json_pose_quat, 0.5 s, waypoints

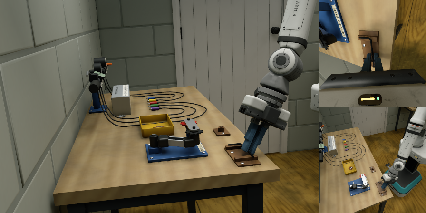R 612 154 23, 49 0 -87, -85 24 -47, 8. Camera 1099 828 352, -35 -91 -25, -93 37 -7
{"arm": {"position": [0.612, 0.154, 0.023], "rotation": [0.198, -0.595, 0.763, -0.156], "gripper": 0.008}}

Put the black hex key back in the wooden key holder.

{"arm": {"position": [0.598, 0.152, 0.050], "rotation": [0.204, -0.593, 0.763, -0.156], "gripper": 0.048}}
